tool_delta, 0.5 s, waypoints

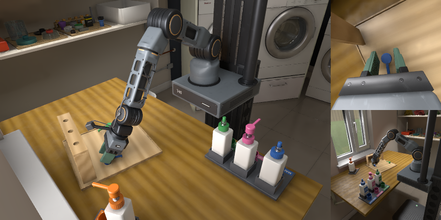R -254 602 628, -56 81 -17, -30 -1 95, 37. Base. Camera 647, -3 55 84, 100 5 0

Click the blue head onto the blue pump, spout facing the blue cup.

R505500494500466500500 B501500500
